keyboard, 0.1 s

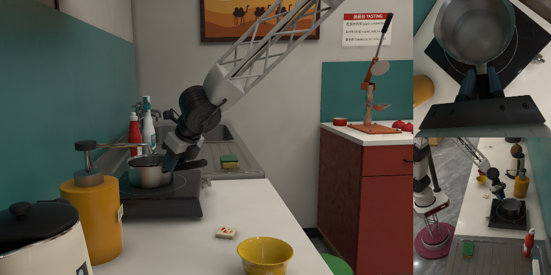R -99 254 948, -42 83 36, 65 -1 76, 24. Camera 392, 0 19 98, 100 3 0

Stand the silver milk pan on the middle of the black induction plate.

> x23
